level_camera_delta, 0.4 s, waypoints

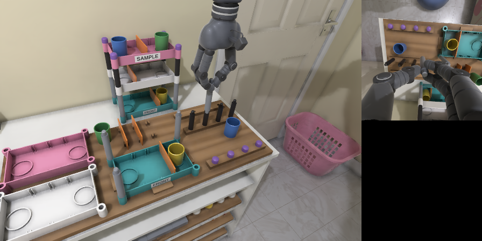R 111 322 546, 1 100 1, -90 1 -44, 3, tips 0 -13 174, 15 13 176, -15 13 177. Base. Camera 577, 4 66 75, 100 -6 0

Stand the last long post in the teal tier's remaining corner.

R472535362499500500497t500522488i500482492m500480491 B500500500
